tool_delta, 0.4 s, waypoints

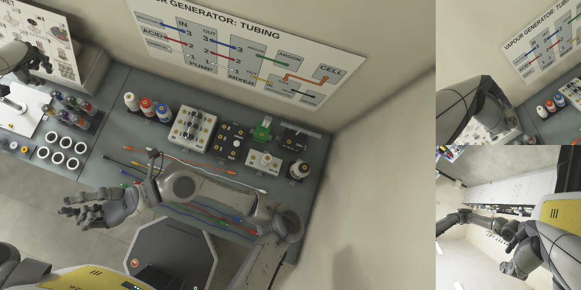R -300 573 12, -73 -68 -5, -56 64 -53, 10, tips 15 32 134, 17 69 135, 7 47 80, -11 43 72. L -473 694 363, 0 100 0, -35 0 -94, 9, tips 16 -32 134, 17 -68 135, 7 -47 80, -11 -43 71. Base. Camera 1231, 0 97 23, 100 0 0

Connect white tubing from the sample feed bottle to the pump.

R610402393582548537501t500500500i500501500m500500500r500500499 L500500501500500500499t500500500i499500500m500500500r500500500 B500500500
